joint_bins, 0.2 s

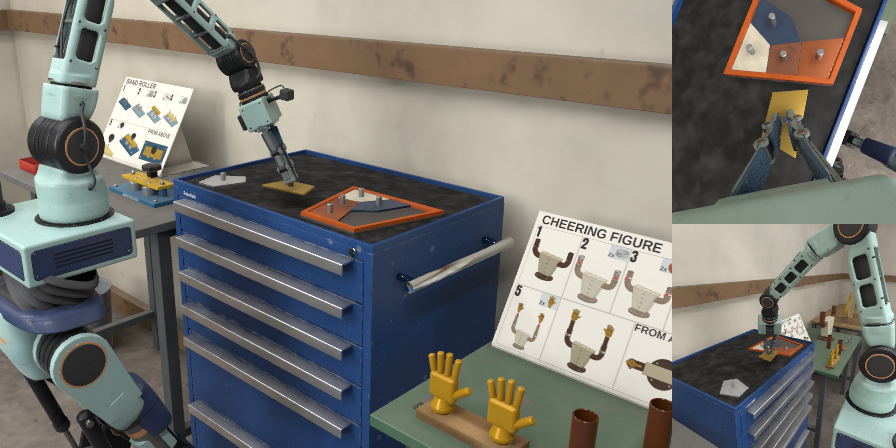R joints -6 13 -11 120 -28 35 71, 488 -120 68, 23 -33 -92, -82 -58 0, 12. Torso joints 379. Base. Camera -582 -1319 501, 68 66 -33, 70 -71 0

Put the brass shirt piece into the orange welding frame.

159 128 136 121 151 116 57 0 128 128 128 128
